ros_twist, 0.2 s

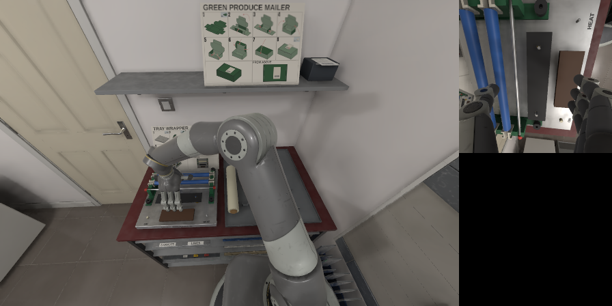R 418 470 130, 10 1 -100, -99 -10 -10, 144, tips 0 -85 177, 30 82 179, 0 82 179, -30 83 179. Base. Camera 22 166 816, 72 7 -69, 10 -99 0

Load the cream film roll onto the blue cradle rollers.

twist: {linear: {x: 0.037, y: -0.085, z: 0.036}, angular: {x: -0.01, y: 0.04, z: -0.40}}
gripper: {position: 0.128}
thumb: {thumb_x: 0.000, thumb_y: 0.020, thumb_z: -0.003}
index: {index_x: 0.000, index_y: -0.035, index_z: -0.002}
middle: {middle_x: 0.000, middle_y: -0.031, middle_z: -0.002}
ring: {ring_x: 0.000, ring_y: -0.035, ring_z: -0.002}
cmd_vel: {linear: {x: 0.000, y: 0.000}, angular: {z: 0.00}}
